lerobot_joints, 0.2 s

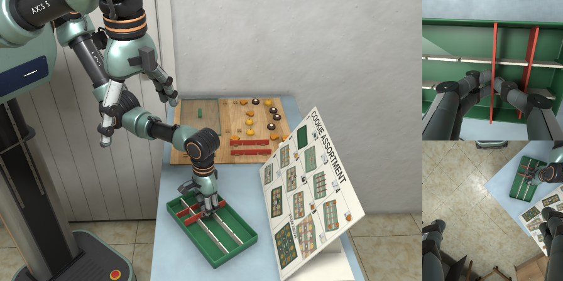R joints 110 -21 5 8 -114 -67, 624 -11 1379, 0 0 -100, 0 100 0, 126, tips 0 -75 146, 12 74 147, -12 74 147. L joints 28 -1 71 2 -95 -18, 583 216 896, 7 -6 -100, -94 32 -8, 0, tips 0 8 145, 12 -6 146, -12 -6 146. Torso joints 831. Base. Camera 1030 -353 1741, -47 62 -63, 80 60 0
{"right_j1.pos": 110.3, "right_j2.pos": -20.8, "right_j3.pos": 5.4, "right_j4.pos": 7.7, "right_j5.pos": -114.2, "right_j6.pos": -67.2, "right_grip.pos": 100, "right_thumb_x.pos": 0.0, "right_thumb_y.pos": -74.9, "right_thumb_z.pos": 145.6, "right_index_x.pos": 11.5, "right_index_y.pos": 73.6, "right_index_z.pos": 146.7, "right_middle_x.pos": -11.5, "right_middle_y.pos": 73.6, "right_middle_z.pos": 146.7, "left_j1.pos": 28.0, "left_j2.pos": -1.1, "left_j3.pos": 70.9, "left_j4.pos": 2.3, "left_j5.pos": -94.8, "left_j6.pos": -17.9, "left_grip.pos": 0, "left_thumb_x.pos": 0.0, "left_thumb_y.pos": 7.8, "left_thumb_z.pos": 144.7, "left_index_x.pos": 11.5, "left_index_y.pos": -6.4, "left_index_z.pos": 145.9, "left_middle_x.pos": -11.5, "left_middle_y.pos": -6.2, "left_middle_z.pos": 146.1, "t1.pos": 831.2, "forward.pos": 0.0, "left.pos": 0.0, "turn_left.pos": 0.0}

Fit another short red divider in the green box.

{"right_j1.pos": 110.3, "right_j2.pos": -20.8, "right_j3.pos": 5.4, "right_j4.pos": 7.7, "right_j5.pos": -114.3, "right_j6.pos": -67.2, "right_grip.pos": 100, "right_thumb_x.pos": 0.0, "right_thumb_y.pos": -74.9, "right_thumb_z.pos": 145.6, "right_index_x.pos": 11.5, "right_index_y.pos": 73.6, "right_index_z.pos": 146.8, "right_middle_x.pos": -11.5, "right_middle_y.pos": 73.6, "right_middle_z.pos": 146.8, "left_j1.pos": 27.3, "left_j2.pos": -2.0, "left_j3.pos": 70.9, "left_j4.pos": 0.2, "left_j5.pos": -93.4, "left_j6.pos": -17.9, "left_grip.pos": 0, "left_thumb_x.pos": 0.0, "left_thumb_y.pos": -11.5, "left_thumb_z.pos": 134.5, "left_index_x.pos": 11.5, "left_index_y.pos": 11.3, "left_index_z.pos": 137.0, "left_middle_x.pos": -11.5, "left_middle_y.pos": 11.1, "left_middle_z.pos": 137.7, "t1.pos": 831.2, "forward.pos": 0.1, "left.pos": 0.0, "turn_left.pos": 0.0}
